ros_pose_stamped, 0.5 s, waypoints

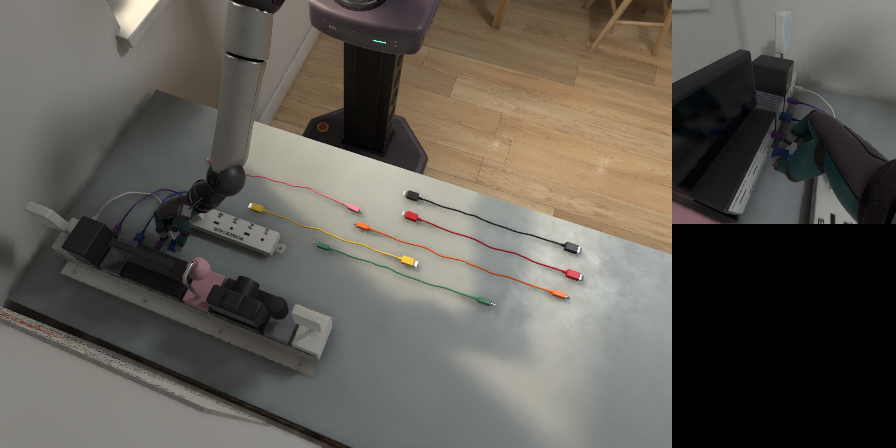R 734 -189 835, 52 0 -85, 1 -100 1, 5, tips 16 33 124, 15 61 126, 7 45 62, -10 43 56, -22 42 51. Base. Camera 969 316 1797, -39 -17 -90, -37 93 -1
pose: {position: {x: 0.7337, y: -0.1886, z: 0.8346}, orientation: {x: 0.962, y: 0.005, z: 0.273, w: 0.003}}
gripper: {position: 0.0047}
thumb: {thumb_x: 0.0159, thumb_y: 0.0330, thumb_z: 0.1244}
index: {index_x: 0.0154, index_y: 0.0606, index_z: 0.1259}
middle: {middle_x: 0.0068, middle_y: 0.0447, middle_z: 0.0620}
ring: {ring_x: -0.0104, ring_y: 0.0433, ring_z: 0.0558}
little: {little_x: -0.0223, little_y: 0.0424, little_z: 0.0506}
base: {forward: 0.0000, left: 0.0000, turn_left: 0.000}

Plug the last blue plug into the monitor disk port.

pose: {position: {x: 0.7419, y: -0.1874, z: 0.8346}, orientation: {x: 0.959, y: -0.011, z: 0.279, w: 0.041}}
gripper: {position: 0.0000}
thumb: {thumb_x: 0.0166, thumb_y: 0.0470, thumb_z: 0.1199}
index: {index_x: 0.0175, index_y: 0.0461, index_z: 0.1213}
middle: {middle_x: 0.0067, middle_y: 0.0448, middle_z: 0.0620}
ring: {ring_x: -0.0105, ring_y: 0.0435, ring_z: 0.0557}
little: {little_x: -0.0216, little_y: 0.0419, little_z: 0.0506}
base: {forward: -0.0001, left: 0.0004, turn_left: 0.000}
